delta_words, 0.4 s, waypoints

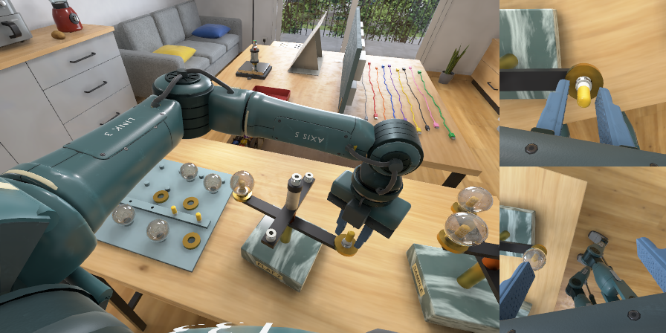R 530 210 -24, 0 100 -1, 18 -1 -98, 110. L 192 409 258, 0 100 -1, 69 -1 -72, 29. Base. Head 28 42. Camera 581, 0 67 74, 100 0 0

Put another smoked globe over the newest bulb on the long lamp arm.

R down 1 tipaway 0 L left 17 up 42 near 4 cw 1 open 42 B500500500
